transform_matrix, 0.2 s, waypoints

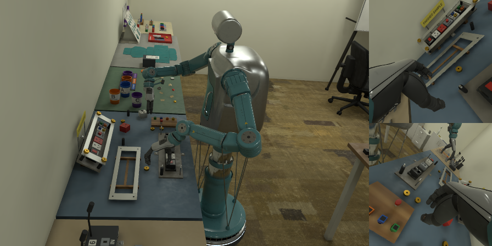R 434 -183 102, -2 0 -100, 2 100 0, 29, tips 15 25 125, 21 68 125, 4 68 125. L 381 359 122, 0 0 -100, -100 1 0, 73, tips 15 -3 124, 21 -91 126, 4 -91 125. Base. Camera 425 1585 1023, -10 -87 -49, -99 6 9
right matrix: -1.000 0.018 -0.016 0.434 0.018 1.000 0.000 -0.183 0.016 -0.001 -1.000 0.102; gripper: 0.029; thumb: 0.015 0.025 0.125; index: 0.021 0.068 0.125; middle: 0.004 0.068 0.125
left matrix: -0.011 -1.000 0.000 0.381 -1.000 0.011 -0.002 0.359 0.002 0.000 -1.000 0.122; gripper: 0.073; thumb: 0.015 -0.003 0.124; index: 0.021 -0.091 0.126; middle: 0.004 -0.091 0.125
base: 0.000 0.000 0.000

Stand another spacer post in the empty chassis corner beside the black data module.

right matrix: -0.959 0.284 -0.007 0.487 0.284 0.959 0.003 -0.221 0.008 0.001 -1.000 0.102; thumb: 0.015 0.024 0.124
left thumb: 0.016 -0.003 0.124; middle: 0.004 -0.090 0.125
